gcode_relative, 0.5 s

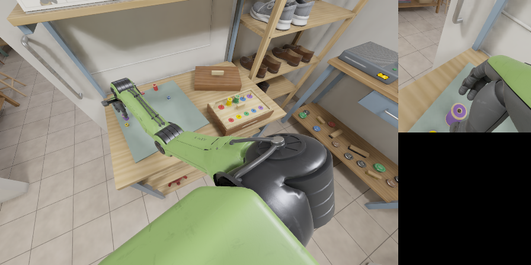R 711 15 924, -3 17 -98, 99 14 0, 45, tips 15 17 124, 24 77 125, 6 77 126, -10 40 66. Base. Camera 106 -40 1460, 43 -31 -85, -59 -81 0

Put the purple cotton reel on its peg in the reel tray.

G91 G1 X0.4 Y0.7 Z-15.0 A0.0 B0.0 C0.0 S45.3
